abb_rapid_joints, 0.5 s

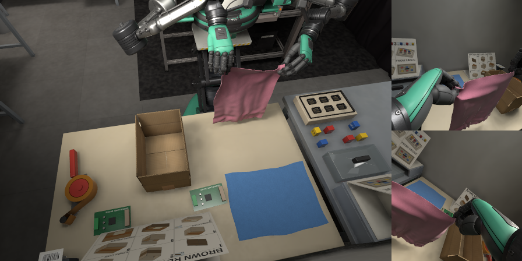R joints 86 48 -54 131 57 -104 68, 435 -119 1182, 18 0 -98, 98 -1 18, 0, tips 14 58 117, 22 55 126, 4 52 124, -12 49 122, -28 51 110. L joints 48 73 -34 138 66 -48 77, 435 95 1149, 13 -70 -70, -98 -1 -18, 0, tips 15 -55 119, 21 -60 127, 3 -55 126, -13 -49 122, -27 -51 109. Torso joints 297. Base. Camera 964 -307 1711, -50 9 -86, 17 99 0
T_ROB_R: MoveAbsJ [85.7,47.7,-53.9,131.0,57.1,-104.3,67.8], vmax, fine, tool0;
T_ROB_R: g_MoveTo 0.0;
T_ROB_R: Set_thumb [14.1,58.2,116.7];
T_ROB_R: Set_index [22.5,55.4,125.8];
T_ROB_R: Set_middle [3.9,51.8,124.2];
T_ROB_R: Set_ring [-12.2,49.0,121.8];
T_ROB_R: Set_little [-27.8,50.9,109.6];
T_ROB_L: MoveAbsJ [48.2,72.6,-33.9,137.6,65.7,-47.8,77.1], vmax, fine, tool0;
T_ROB_L: g_MoveTo 0.0;
T_ROB_L: Set_thumb [14.9,-54.8,118.7];
T_ROB_L: Set_index [20.9,-59.8,126.7];
T_ROB_L: Set_middle [3.1,-54.6,125.7];
T_ROB_L: Set_ring [-12.6,-48.9,121.7];
T_ROB_L: Set_little [-27.0,-50.6,109.3];
Set_torso [297.4];
Set_base [0.0,0.0,0.0];

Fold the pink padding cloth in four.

T_ROB_R: MoveAbsJ [86.3,45.4,-55.1,123.7,55.2,-101.7,63.2], vmax, fine, tool0;
T_ROB_R: Set_thumb [19.3,75.4,104.9];
T_ROB_R: Set_index [19.4,33.4,115.0];
T_ROB_R: Set_middle [4.9,43.5,119.5];
T_ROB_R: Set_ring [-12.2,48.9,121.8];
T_ROB_R: Set_little [-27.6,51.6,109.6];
T_ROB_L: MoveAbsJ [52.2,65.4,-36.0,129.8,67.1,-51.6,71.6], vmax, fine, tool0;
T_ROB_L: Set_thumb [20.0,-75.9,105.1];
T_ROB_L: Set_index [19.7,-33.0,114.4];
T_ROB_L: Set_middle [4.6,-43.6,119.7];
T_ROB_L: Set_ring [-12.6,-48.8,121.7];
T_ROB_L: Set_little [-27.1,-50.5,109.3];
Set_base [-0.1,0.2,0.0];
